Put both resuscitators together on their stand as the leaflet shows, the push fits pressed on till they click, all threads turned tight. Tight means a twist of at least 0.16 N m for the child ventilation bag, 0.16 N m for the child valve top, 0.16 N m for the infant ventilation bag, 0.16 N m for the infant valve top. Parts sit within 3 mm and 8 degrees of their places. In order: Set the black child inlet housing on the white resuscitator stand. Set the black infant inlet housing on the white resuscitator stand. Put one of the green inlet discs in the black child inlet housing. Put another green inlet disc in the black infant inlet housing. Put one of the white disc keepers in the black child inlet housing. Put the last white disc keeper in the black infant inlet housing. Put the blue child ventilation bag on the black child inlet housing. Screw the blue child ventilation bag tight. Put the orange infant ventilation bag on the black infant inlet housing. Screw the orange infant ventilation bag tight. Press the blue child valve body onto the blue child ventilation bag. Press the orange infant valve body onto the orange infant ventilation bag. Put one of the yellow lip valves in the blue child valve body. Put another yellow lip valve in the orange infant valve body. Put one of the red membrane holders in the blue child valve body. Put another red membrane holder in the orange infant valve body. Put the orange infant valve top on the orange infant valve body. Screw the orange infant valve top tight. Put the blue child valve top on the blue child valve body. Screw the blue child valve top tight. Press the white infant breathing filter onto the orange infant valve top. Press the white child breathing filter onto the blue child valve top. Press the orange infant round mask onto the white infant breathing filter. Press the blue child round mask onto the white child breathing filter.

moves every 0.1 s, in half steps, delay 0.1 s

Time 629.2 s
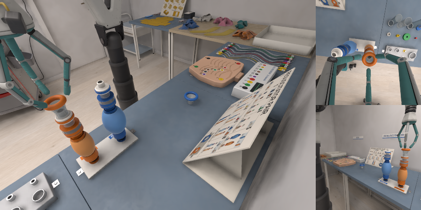C542 R432551324500600500408500460053t500468699i528516699m472517699e352493359

R596494574t500486500i512507500m488506500
R605504583
R611510585t500496501
R611516585e584512471
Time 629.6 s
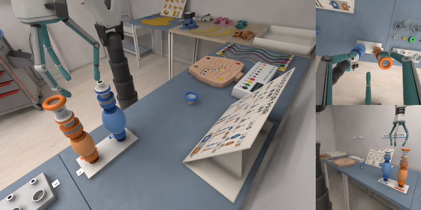C542 R447549335500600500409500459084t500451699i542524699m458524699e363495354

R611518585e587508473
R609520586
R609520586
R609522586499500498500
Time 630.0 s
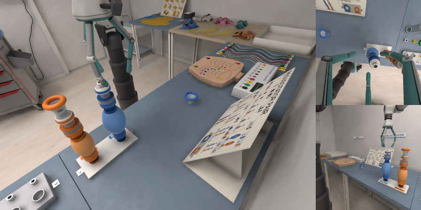C542 R466553349499600500409500460086t500450700i542524699m458524699e379496349

R609524586
R608528584
R607532582
R607536582
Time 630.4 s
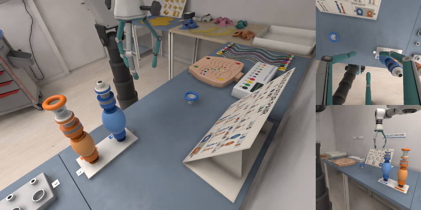C542 R484557363500600500409500460086t500450700i542524699m458524699e399499347

R605540583
R605544581
R603546582
R601552579
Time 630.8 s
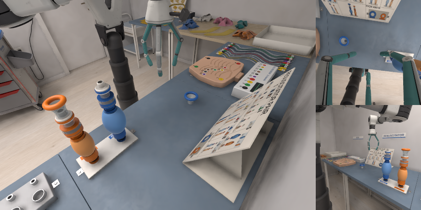C542 R502564377500600500408500460086t500450700i542524699m458524699e420503350

R598558578
R594568573
R588578572
R582590564
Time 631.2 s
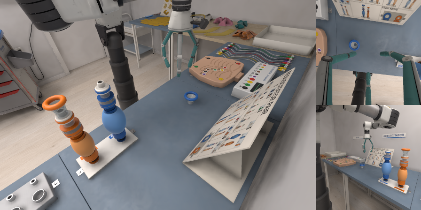C542 R519574390499600500409500460086t500450700i542524699m458524699e438509356

R572600557
R558612547
R546620537
R532622527
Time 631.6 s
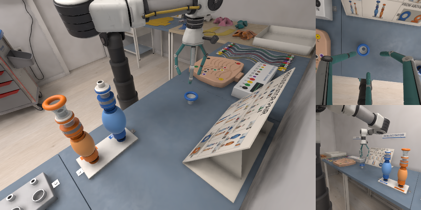C542 R532591399499600500409500460086t500450700i542524699m458524699e451516365

R521616519
R510596511
R505572506
R502542504
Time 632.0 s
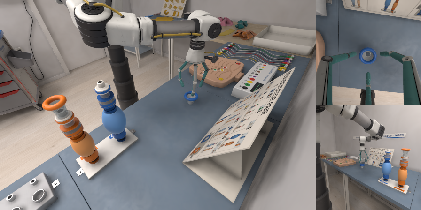C542 R537611403500600500409500460086t500450700i542524699m458524699e454526372

hold
hold
hold
hold
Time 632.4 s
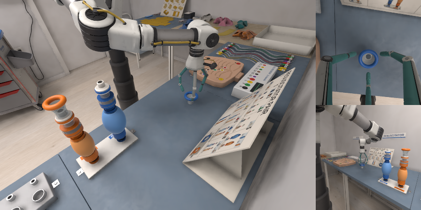C542 R537616403500600500409500460086t500450700i542524699m458524699e455528373

R499510503t500501499i498499500m502499500
R499520503t500506499i492496500m508496500
R499524503t500502500i498499501m502499501
R499518503t500505500i496498500m504498500
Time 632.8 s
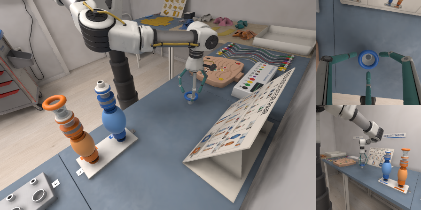C542 R537618403500600500409500459077t500453699i538522699m462522699e454529373

R499510503t500505500i496497500m504497500
Rt500505500i496497500m504497500
Rt500505500i496497500m504498500
Rt500500501i500501500m500501500
Rt500506500i492496499m508495499
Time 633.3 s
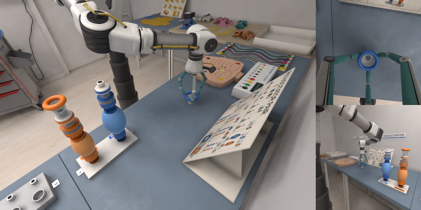C542 R537620403500600500409500460069t500459699i535520700m465520700e454530374

Rt500512498i483491497m516490497
Rt500517496i477486494m523486494
R499494503i478487495m522488495
R496474502
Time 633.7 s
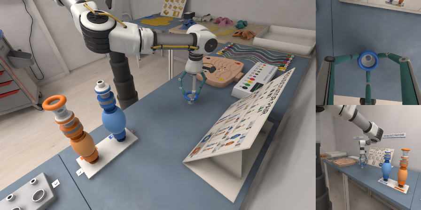C542 R537620403500600500409500460065t500460699i533520699m466519699e454530374

R492450497i479487495m522488495
R475422486
R457406473
R437398460
